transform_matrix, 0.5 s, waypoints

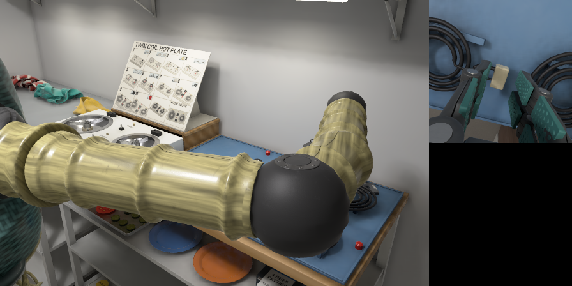R 656 -609 939, 0 0 -100, 100 0 0, 36. Base. Camera -146 -884 1444, 71 58 -41, 63 -77 0
matrix: -0.002 1.000 -0.002 0.656 1.000 0.002 0.001 -0.609 0.001 -0.002 -1.000 0.939; gripper: 0.036
base: 0.000 0.000 0.000

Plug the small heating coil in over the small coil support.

matrix: -0.002 1.000 -0.002 0.656 1.000 0.002 -0.001 -0.609 -0.001 -0.002 -1.000 0.920
